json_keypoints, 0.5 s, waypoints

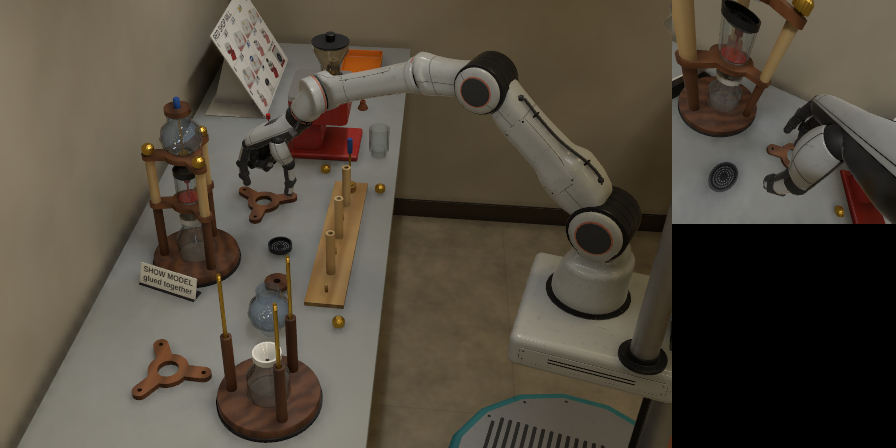R 844 -113 137, -1 4 -100, 100 -6 -1, 63, tips 21 9 177, 22 124 178, 9 62 105, -14 57 94, -30 56 85. Base. Camera 74 1395 1244, 29 -75 -59, -93 -36 -1
{"arm": {"points": [845.4, -118.3, 256.5, 802.9, -110.3, 137.1, 885.6, -115.6, 136.1], "thumb": [21.3, 8.7, 176.9], "index": [21.6, 123.9, 178.3], "middle": [8.8, 61.8, 105.3], "ring": [-13.9, 57.0, 93.7], "little": [-30.3, 55.7, 84.5]}, "base": [0.0, 0.0, 0.000]}

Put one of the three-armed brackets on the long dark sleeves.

{"arm": {"points": [905.8, -202.2, 167.6, 864.7, -204.7, 47.5, 947.5, -199.2, 47.7], "thumb": [21.4, 8.6, 176.9], "index": [21.6, 123.8, 178.3], "middle": [8.8, 61.8, 105.0], "ring": [-14.1, 56.5, 93.7], "little": [-29.7, 55.6, 84.6]}}
